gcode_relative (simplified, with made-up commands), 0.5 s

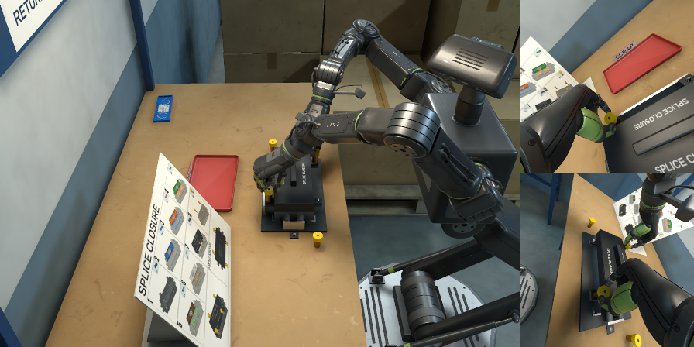R 393 -90 94, 0 -1 -100, 48 88 0, 9, tips 16 30 124, 15 64 125, 7 45 62, -10 43 56, -22 42 51. L 524 80 94, 0 -1 -100, -100 -1 0, 10, tips 14 -29 124, 16 -64 126, 6 -45 63, -10 -43 56, -22 -42 51. Base. Camera 490 1133 996, 4 -78 -63, -100 -3 -2

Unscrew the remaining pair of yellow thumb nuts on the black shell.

T1 G91 G1 X-0.5 Y-1.4 Z0.0 A0.1 B-0.2 C56.2 S0.0
T2 G91 G1 X0.8 Y1.9 Z0.3 A-0.2 B0.2 C56.5 S0.0
